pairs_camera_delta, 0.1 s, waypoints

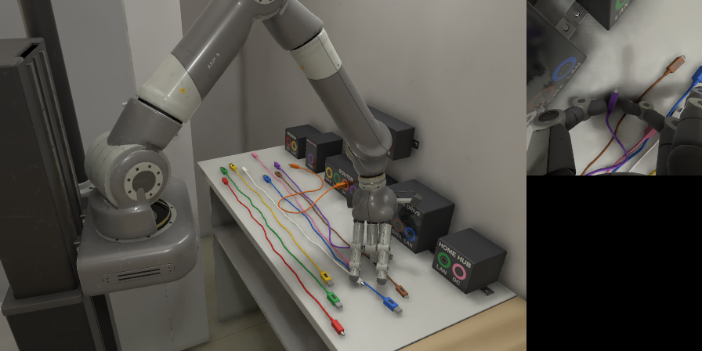R 282 186 1007, 19 93 30, -46 36 -81, 22, tips 0 -24 158, 30 123 158, 0 21 160, -30 122 159. Camera 648, 0 -88 -47

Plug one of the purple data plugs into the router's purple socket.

position x=+1 y=+1 z=+2 rotation rx=+1.0 ry=-0.1 rz=-1.0 grip=-1 thumb thumb_x=+0 thumb_y=+0 thumb_z=+0 index index_x=+0 index_y=+3 index_z=-3 middle middle_x=+0 middle_y=+0 middle_z=+0 ring ring_x=+0 ring_y=-6 ring_z=+4
